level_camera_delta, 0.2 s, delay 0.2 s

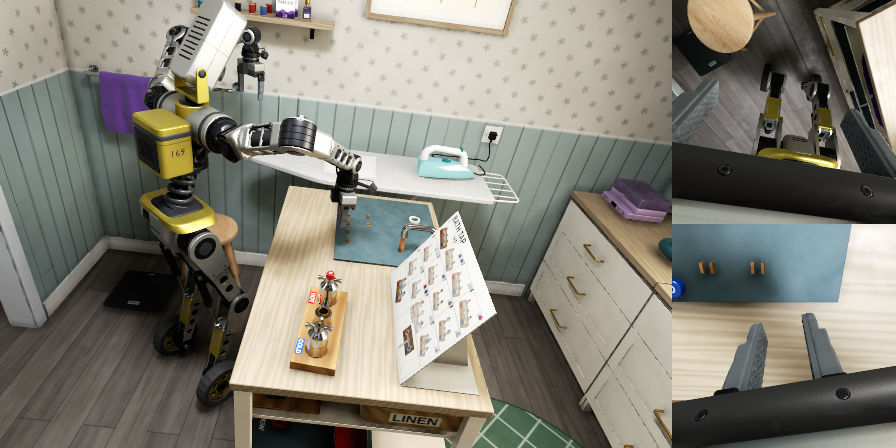R 101 739 1198, 0 100 0, 19 0 -98, 33. L -282 494 1687, 0 100 0, 73 0 -68, 110. Base. Camera 852, 6 53 84, 99 -11 0

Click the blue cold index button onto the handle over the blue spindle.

R507513557500481500500 L500500500 B500500500
